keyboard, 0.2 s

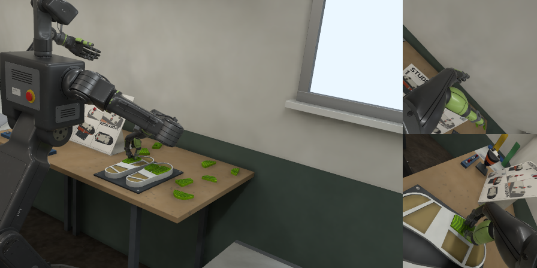R -240 691 1788, 0 100 1, -85 0 53, 9, tips 16 35 124, 24 59 125, 6 60 125, -10 40 66, -22 39 59. L -498 282 2135, 98 16 -15, -7 -43 -90, 96, tips 15 12 123, 21 -106 124, 4 -106 125, -13 -107 122, -28 -104 102. Base. Camera 1545, 3 30 95, 100 -9 0

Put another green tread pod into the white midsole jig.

R> r1 z4 thumb -1 -4 0 index 0 4 -1 middle 0 3 0
